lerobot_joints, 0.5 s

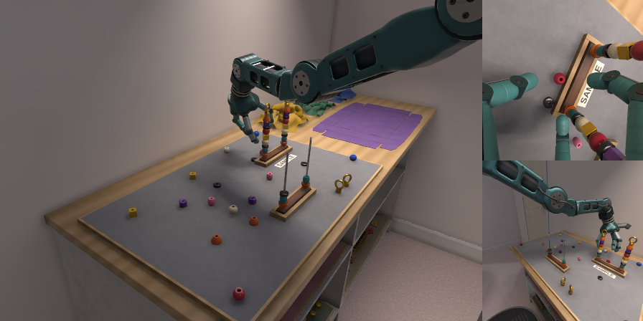R joints 19 54 40 -10 -62 158, 623 -275 94, -23 -36 -91, -97 8 22, 68, tips 0 -42 150, 36 21 150, -37 21 150. Torso joints 675. Base. Camera 45 607 510, 53 -73 -44, -80 -59 2
{"j1.pos": 19.5, "j2.pos": 53.7, "j3.pos": 40.2, "j4.pos": -10.3, "j5.pos": -61.8, "j6.pos": 157.6, "grip.pos": 46, "thumb_x.pos": 0.0, "thumb_y.pos": -42.3, "thumb_z.pos": 149.6, "index_x.pos": 36.3, "index_y.pos": 21.0, "index_z.pos": 149.9, "middle_x.pos": -36.6, "middle_y.pos": 21.2, "middle_z.pos": 149.5, "t1.pos": 674.6, "forward.pos": 0.0, "left.pos": 0.0, "turn_left.pos": 0.0}

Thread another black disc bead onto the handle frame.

{"j1.pos": 19.5, "j2.pos": 53.6, "j3.pos": 42.2, "j4.pos": -10.1, "j5.pos": -63.6, "j6.pos": 157.2, "grip.pos": 46, "thumb_x.pos": 0.0, "thumb_y.pos": -42.8, "thumb_z.pos": 149.9, "index_x.pos": 36.2, "index_y.pos": 20.7, "index_z.pos": 149.2, "middle_x.pos": -36.3, "middle_y.pos": 20.9, "middle_z.pos": 149.7, "t1.pos": 635.4, "forward.pos": 0.1, "left.pos": 0.0, "turn_left.pos": 0.0}
